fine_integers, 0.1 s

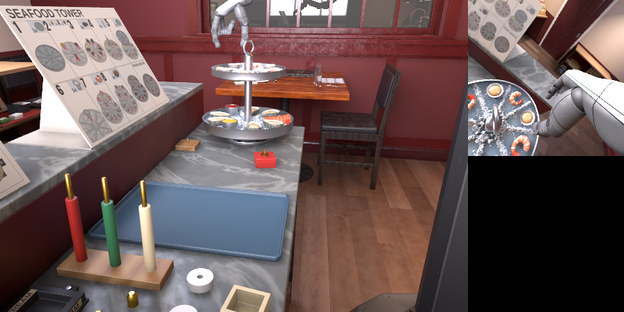R 313 -706 309, -3 2 -100, 82 -57 -4, 42, tips 19 14 149, 20 99 150, 8 52 89, -13 48 80. Base. Camera 959 430 404, -47 -81 -36, -86 50 0
31305,-70647,30900,-27596,-14338,288,4235,1945,1404,14895,1965,9872,14999,813,5225,8935,-1331,4839,7958,0,0,0

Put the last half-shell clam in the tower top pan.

31508,-71551,32563,-27923,-14263,21,4497,1953,1200,14894,1969,10053,14995,810,5226,8952,-1333,4836,7924,5,1,1
